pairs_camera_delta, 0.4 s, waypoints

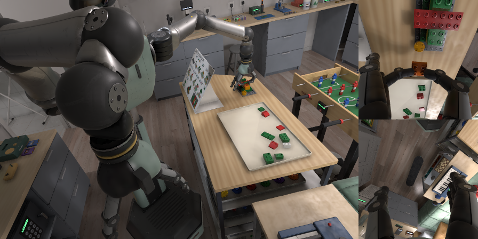R -58 156 391, 17 78 60, 71 -52 47, 126, tips 0 -75 145, 23 74 147, 0 74 147, -23 74 147. L 423 -222 1385, 17 79 59, 98 -22 2, 17, tips 0 20 129, 23 -85 142, 0 -15 131, -23 -84 143. Base. Camera 1631, -17 -78 -60

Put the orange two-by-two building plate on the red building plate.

R: position x=+0 y=-1 z=+0 rotation rx=+0.0 ry=+0.1 rz=-0.1 | L: position x=+13 y=-55 z=+67 rotation rx=+0.3 ry=-0.5 rz=-0.6 grip=-15 thumb thumb_x=+0 thumb_y=-5 thumb_z=-3 index index_x=+0 index_y=+0 index_z=+0 middle middle_x=+0 middle_y=+9 middle_z=-4 ring ring_x=+0 ring_y=+0 ring_z=+0 | base forward=+0 left=+0 turn_left=+0.0
